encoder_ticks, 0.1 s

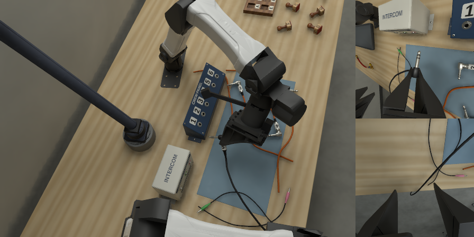R joints 0 23 77 79 88 1, 398 -293 122, 3 4 -100, 3 100 4, 75. L joints 40 27 80 65 53 21, 277 -32 125, -30 -54 -79, 27 75 -61, 12. Camera 319 -324 855, -21 42 -88, 97 17 -16
2046,2307,2919,2943,3045,2065,75,2502,2353,2954,2789,2650,2290,12

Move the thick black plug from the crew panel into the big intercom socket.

2046,2307,2919,2943,3045,2065,75,2525,2446,2862,2804,2566,2291,2
